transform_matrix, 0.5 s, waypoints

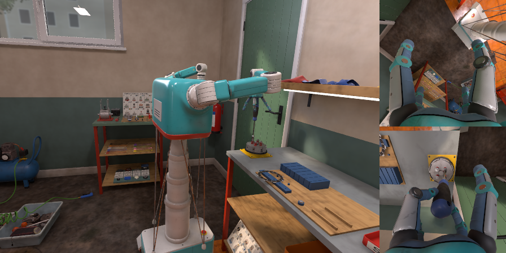R 485 -76 288, 4 -6 -100, 79 61 0, 25, tips 0 -20 122, 75 0 122, 0 18 123, -85 0 118. L 299 363 330, 0 0 -100, 0 -100 0, 126, tips 0 73 123, 73 0 123, 0 -73 123, -73 0 123. Base. Camera -366 -1096 482, 36 90 -24, 93 -36 3
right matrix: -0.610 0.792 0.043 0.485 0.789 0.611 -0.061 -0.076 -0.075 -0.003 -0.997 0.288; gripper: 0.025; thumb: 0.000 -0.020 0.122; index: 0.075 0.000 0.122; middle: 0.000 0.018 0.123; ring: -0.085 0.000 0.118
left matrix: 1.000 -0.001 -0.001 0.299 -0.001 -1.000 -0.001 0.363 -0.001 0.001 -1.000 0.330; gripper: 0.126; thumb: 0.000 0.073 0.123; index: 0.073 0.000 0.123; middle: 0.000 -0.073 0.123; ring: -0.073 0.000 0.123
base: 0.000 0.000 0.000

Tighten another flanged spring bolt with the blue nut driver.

right matrix: -0.603 0.797 0.040 0.485 0.794 0.604 -0.065 -0.076 -0.076 -0.007 -0.997 0.282; gripper: 0.010; thumb: 0.000 0.010 0.102; middle: 0.000 -0.025 0.082
left matrix: 1.000 -0.001 0.000 0.299 -0.001 -1.000 -0.001 0.363 0.000 0.001 -1.000 0.330
